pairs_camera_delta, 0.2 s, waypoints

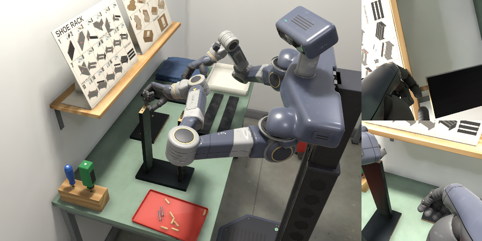R 54 -148 1356, -16 97 16, -95 -19 25, 50, tips 15 14 125, 21 79 125, 4 79 126, -12 80 122, -28 82 109. L -141 -55 1232, -78 62 3, 46 61 -65, 6, tips 18 -32 106, 18 -63 107, 7 -44 74, -10 -40 66, -22 -39 60. Base. Camera 1093, 0 -79 -62

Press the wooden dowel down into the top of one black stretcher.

R: position x=-2 y=+0 z=+1 rotation rx=+0.0 ry=+0.1 rz=-0.1 thumb thumb_x=+1 thumb_y=+0 thumb_z=+0 index index_x=+0 index_y=+0 index_z=+0 ring ring_x=+0 ring_y=-1 ring_z=+0 little little_x=+0 little_y=+0 little_z=+0 | L: position x=-1 y=+15 z=+12 rotation rx=-1.7 ry=+0.9 rz=-0.9 thumb thumb_x=+0 thumb_y=+0 thumb_z=+0 index index_x=+0 index_y=+0 index_z=+2 middle middle_x=+0 middle_y=+0 middle_z=+0 ring ring_x=+0 ring_y=+0 ring_z=+0 little little_x=+0 little_y=+0 little_z=+0 | base forward=+0 left=+0 turn_left=+0.0
